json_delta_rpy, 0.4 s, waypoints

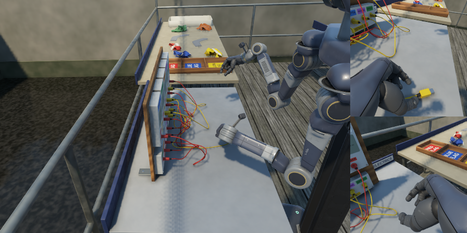R 457 -463 243, 49 37 -79, 64 -77 3, 15, tips 15 26 124, 15 68 125, 6 43 74, -10 41 66, -21 39 60. L 374 -95 51, -45 -49 -75, -71 70 -4, 16, tips 15 -25 124, 15 -68 126, 6 -44 75, -10 -40 66, -22 -39 60. Base. Camera 390 963 809, 22 -82 -53, -97 -24 -3

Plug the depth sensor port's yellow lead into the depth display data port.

{"right": {"position": {"x": 0.1, "y": -0.1, "z": -0.1}, "thumb": {"thumb_x": 0.4, "thumb_y": -0.2, "thumb_z": 0.0}, "index": {"index_x": -0.2, "index_y": 0.3, "index_z": -0.1}, "middle": {"middle_x": -0.1, "middle_y": 0.1, "middle_z": 0.2}, "ring": {"ring_x": 0.0, "ring_y": 0.0, "ring_z": -0.5}, "little": {"little_x": -0.2, "little_y": 0.4, "little_z": -0.4}}, "left": {"position": {"x": -17.5, "y": -23.8, "z": -20.0}, "thumb": {"thumb_x": -0.4, "thumb_y": -0.2, "thumb_z": 0.3}, "index": {"index_x": -0.3, "index_y": -0.4, "index_z": 0.0}, "middle": {"middle_x": -0.1, "middle_y": 0.1, "middle_z": 0.0}, "ring": {"ring_x": -0.1, "ring_y": -0.3, "ring_z": 0.4}, "little": {"little_x": 0.4, "little_y": -0.5, "little_z": -0.1}}}
